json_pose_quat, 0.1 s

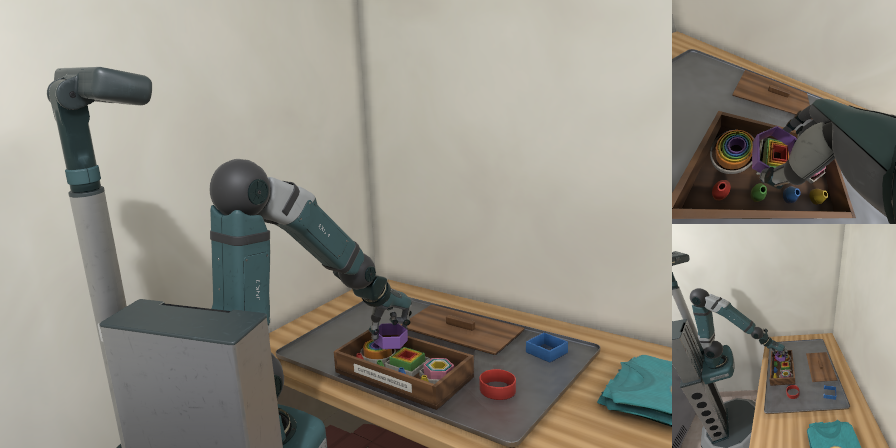R 471 -115 113, 16 21 -96, 78 -63 -1, 43, tips 15 7 124, 16 86 125, 7 44 67. Camera -779 -575 780, 87 40 -29, 39 -92 -8
{"arm": {"position": [0.471, -0.115, 0.113], "rotation": [0.060, -0.894, -0.427, -0.119], "gripper": 0.043, "thumb": [0.015, 0.007, 0.124], "index": [0.016, 0.086, 0.125], "middle": [0.007, 0.044, 0.067]}}

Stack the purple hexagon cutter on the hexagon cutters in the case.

{"arm": {"position": [0.465, -0.174, 0.105], "rotation": [0.046, -0.913, -0.392, -0.104], "gripper": 0.028, "thumb": [0.017, 0.013, 0.124], "index": [0.016, 0.081, 0.125]}}
